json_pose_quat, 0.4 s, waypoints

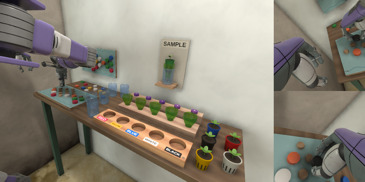R 524 177 858, 0 -1 -100, 74 67 -1, 25, tips 15 26 124, 24 65 126, 6 66 125, -10 41 60. L 414 332 967, 0 0 -100, -100 0 0, 33, tips 15 -23 124, 24 -70 125, 6 -71 126, -10 -41 65. Base. Camera -195 -610 1189, 89 29 -36, 32 -95 4
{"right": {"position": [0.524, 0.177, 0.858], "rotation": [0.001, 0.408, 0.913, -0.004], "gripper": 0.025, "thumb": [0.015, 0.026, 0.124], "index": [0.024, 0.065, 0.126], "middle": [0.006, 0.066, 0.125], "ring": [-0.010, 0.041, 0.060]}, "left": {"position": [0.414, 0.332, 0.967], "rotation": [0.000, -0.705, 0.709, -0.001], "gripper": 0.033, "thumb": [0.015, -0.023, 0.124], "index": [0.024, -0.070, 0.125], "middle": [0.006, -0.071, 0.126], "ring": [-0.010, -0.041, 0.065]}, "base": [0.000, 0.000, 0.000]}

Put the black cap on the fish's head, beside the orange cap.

{"right": {"position": [0.526, 0.198, 0.851], "rotation": [0.002, 0.384, 0.923, 0.001], "gripper": 0.008, "thumb": [0.016, 0.038, 0.121], "index": [0.023, 0.058, 0.123], "middle": [0.006, 0.061, 0.123], "ring": [-0.010, 0.042, 0.059]}, "left": {"position": [0.413, 0.332, 0.967], "ring": [-0.010, -0.041, 0.066]}}
